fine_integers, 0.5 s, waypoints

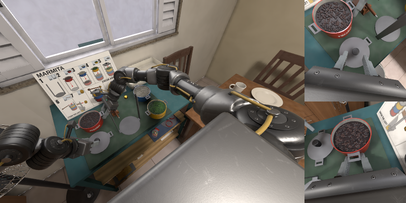R 604 -16 39, -5 68 -73, 100 6 -1, 32. L 452 82 73, 33 -37 -87, -74 -67 0, 45. Base. Camera 114 -44 621, 53 -37 -76, -57 -82 0
60352,-1604,3920,-17194,-18246,-6695,3187,45191,8190,7277,26014,-11549,6902,4540,0,0,0

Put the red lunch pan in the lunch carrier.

57354,-5487,22875,-17201,-18251,-6742,5,45186,8199,7279,26015,-11549,6904,4540,4,2,2
